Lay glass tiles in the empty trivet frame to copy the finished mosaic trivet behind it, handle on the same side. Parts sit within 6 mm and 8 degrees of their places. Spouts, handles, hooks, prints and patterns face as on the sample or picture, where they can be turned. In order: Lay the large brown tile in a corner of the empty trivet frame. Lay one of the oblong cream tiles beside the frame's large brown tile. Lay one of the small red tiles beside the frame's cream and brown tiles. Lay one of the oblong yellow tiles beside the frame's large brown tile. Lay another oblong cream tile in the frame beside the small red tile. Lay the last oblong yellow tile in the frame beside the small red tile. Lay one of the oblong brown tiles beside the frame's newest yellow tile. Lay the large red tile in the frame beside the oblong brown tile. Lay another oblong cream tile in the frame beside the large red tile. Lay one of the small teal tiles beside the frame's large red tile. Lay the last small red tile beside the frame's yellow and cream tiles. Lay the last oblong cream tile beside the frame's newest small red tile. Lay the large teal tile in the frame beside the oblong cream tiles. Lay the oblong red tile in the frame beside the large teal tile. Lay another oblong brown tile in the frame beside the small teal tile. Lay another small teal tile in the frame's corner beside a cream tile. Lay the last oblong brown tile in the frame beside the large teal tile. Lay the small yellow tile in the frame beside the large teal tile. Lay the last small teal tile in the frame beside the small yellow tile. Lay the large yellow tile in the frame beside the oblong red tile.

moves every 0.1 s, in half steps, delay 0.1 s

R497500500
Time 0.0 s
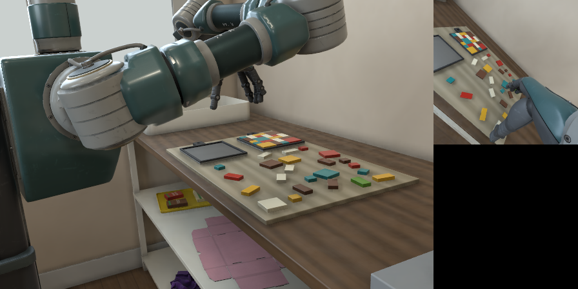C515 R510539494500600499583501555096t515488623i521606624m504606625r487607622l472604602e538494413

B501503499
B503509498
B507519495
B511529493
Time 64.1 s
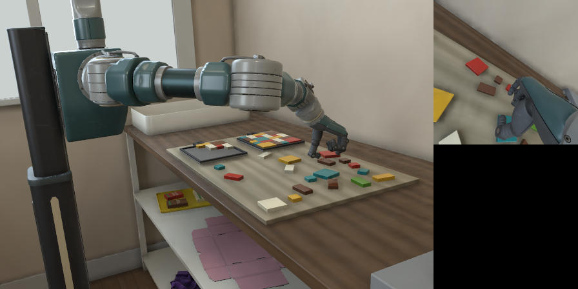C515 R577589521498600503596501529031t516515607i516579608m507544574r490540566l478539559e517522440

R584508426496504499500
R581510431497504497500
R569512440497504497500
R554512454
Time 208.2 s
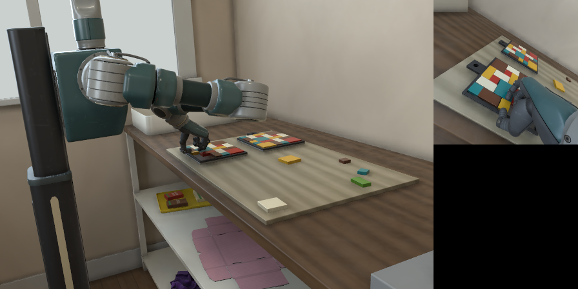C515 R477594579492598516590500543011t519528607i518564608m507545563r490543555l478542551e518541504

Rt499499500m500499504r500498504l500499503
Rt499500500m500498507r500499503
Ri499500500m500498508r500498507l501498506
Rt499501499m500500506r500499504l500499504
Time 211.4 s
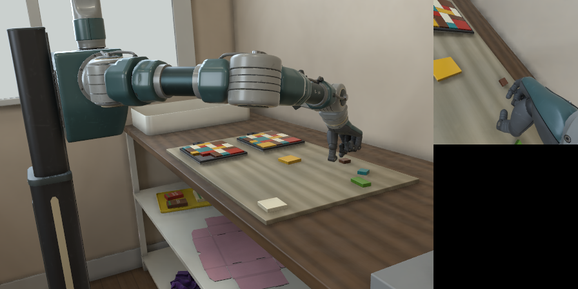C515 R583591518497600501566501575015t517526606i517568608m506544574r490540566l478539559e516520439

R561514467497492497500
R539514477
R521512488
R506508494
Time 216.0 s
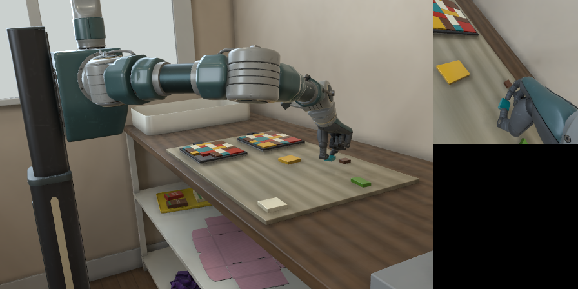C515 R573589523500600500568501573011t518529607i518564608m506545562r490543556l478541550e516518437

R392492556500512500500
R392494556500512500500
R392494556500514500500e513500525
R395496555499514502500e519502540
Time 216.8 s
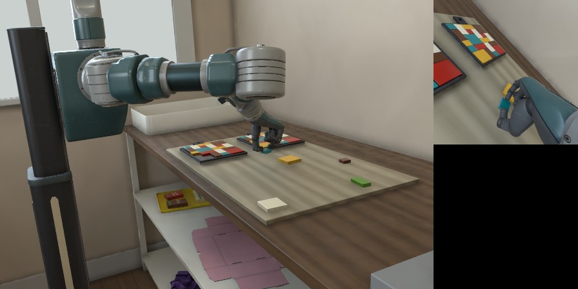C515 R531587546500600500580500560011t518529607i518564608m506545562r490543556l478541550e521518448

R392500556499512502500
R394502557500512500500e519512607
R395504555500512500500
R395502555500512500500
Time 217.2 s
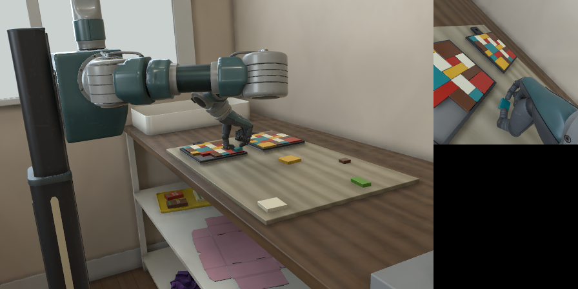C515 R510587557500600500585500553011t518529607i518564608m506545562r490543556l478541550e525521467

R395504553499512502500
R400508552499512502500
R412508546500510500500
R427508538500508500500
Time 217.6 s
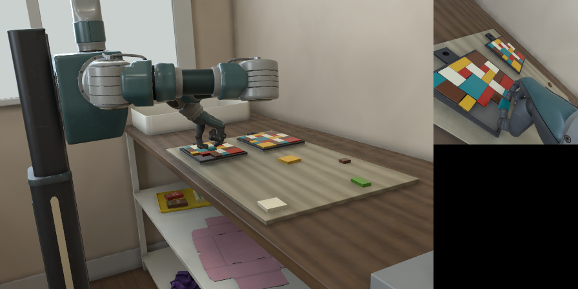C515 R489588567500600500589500546011t518529607i518564608m506545562r490543556l478541550e524526493

R445510527498506499500e477512566
R465510518
R480508510500502500500
hold
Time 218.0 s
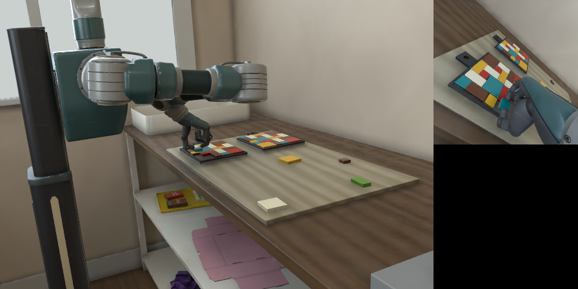C515 R480590572500600499591500542011t518529607i518564608m506545562r490543556l478541550e519530508

hold
R498500499
hold
hold
hold
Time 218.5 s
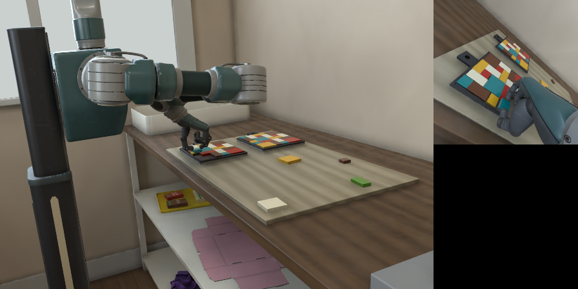C515 R479590573500600500591500542011t518529607i518564608m506545562r490543556l478541550e519531508

hold
hold
R500502500
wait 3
R496502501498502499500
R496506501498506499500
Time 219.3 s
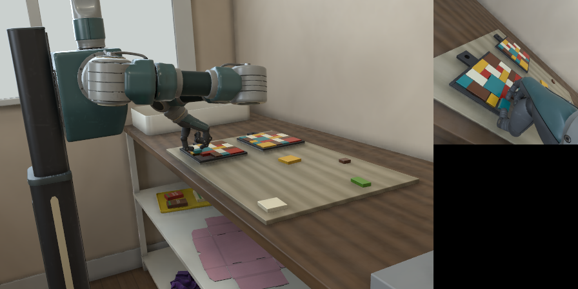C515 R480591572500600500591500542011t518529607i518564608m506545562r490543556l478541550e519531508

R496510501
R497510501
R501508503
hold
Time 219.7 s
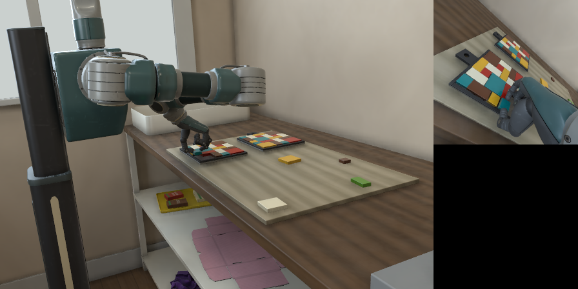C515 R479592572500600499592500540011t518529607i518564608m506545562r490543556l478541550e518532509

R502504501
R499506502
R497506503
R495504503
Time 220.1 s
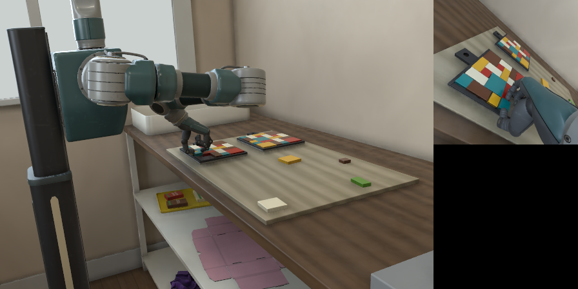C515 R480594573500600499592500540011t518529607i518564608m506545562r490543556l478541550e518533509

hold
R497500501
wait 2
Rt500504498i500496498
Rt500499500i500499500
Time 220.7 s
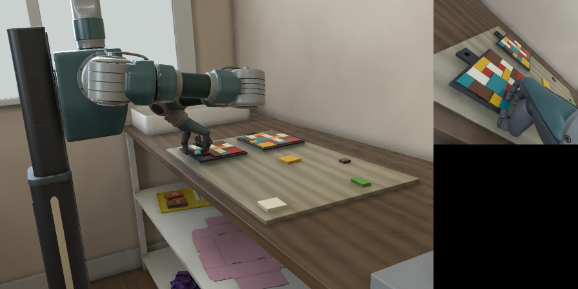C515 R480594573500600499592500540011t518529607i518564608m506545562r490543556l478541550e518533509

Ri500501500
Rt500498500i500502500
hold
Ri500502500m500500501r500499501l500500501
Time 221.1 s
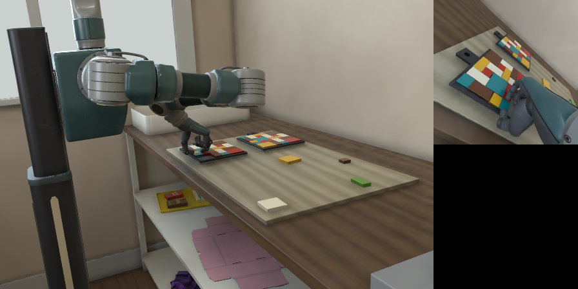C515 R480594573500600499592500540012t518528607i518564608m506545562r490543556l478541550e518533509

hold
Rt500501500
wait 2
R500490500t499495500i499506500m500499502r500500502l500500501
R507482498t497489500i498511500m500498506r500499504l500500503
R528478490500498500500i498511499m500498508l501498505
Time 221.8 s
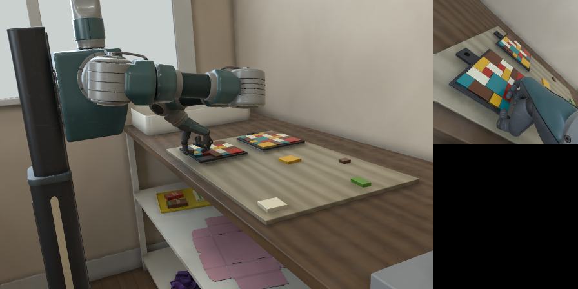C515 R480594573500600499592500540014t518527607i518567608m506545564r490542557l478541552e518533509

R552480483t499492500m500499507r500497504l500499503
R577480474500498500500m500500505r500498504l501498504e529466421
R596484469500496500500i500501500e528464404
R608488465m500500502r500500502l501499503e523468394
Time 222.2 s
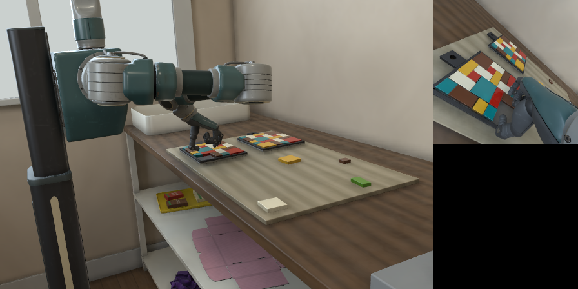C515 R489590570500600499591501541030t516516607i516578607m506543572r490540562l478540556e522528500

R612494464501496498500r500500502e515480394
R612496464501496498500l500500502e507486397
R612498464500496500500r500501501l500500501e503486404
R612502464502496501500r500501501e496488415
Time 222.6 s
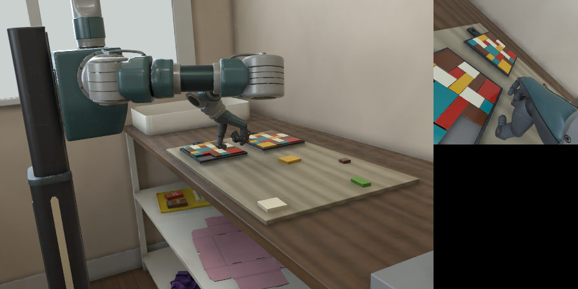C515 R512588563500600499590501543030t516515607i516578608m506543574r490539565l479539559e525523479

R611504466502496501500e494490427
R610504465501496498500
R603514467501496498500
R588512473
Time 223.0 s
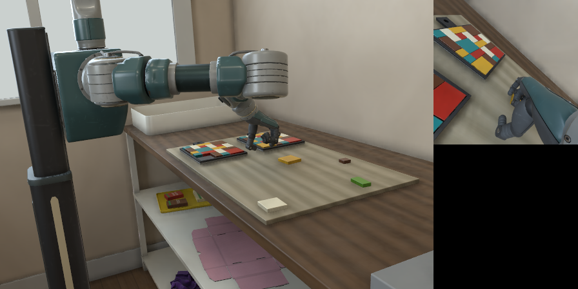C515 R535589555499600499589501546030t516515607i516578608m506543574r490540566l479539560e524521463

R567518479500498500500
R542518488
R523516493
R507510498
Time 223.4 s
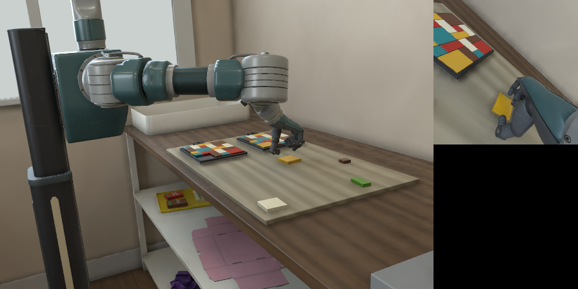C515 R550593550499600499588501548030t516515607i516578608m506543574r490540566l479539560e523523458

hold
hold
hold
hold
R498506499
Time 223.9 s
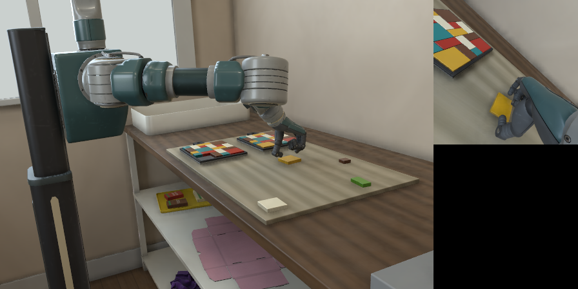C515 R551594550499600499588501548030t516515607i516578608m506543574r490540566l479539560e523523458

R498514499
R498516499
R497512501
R497506501
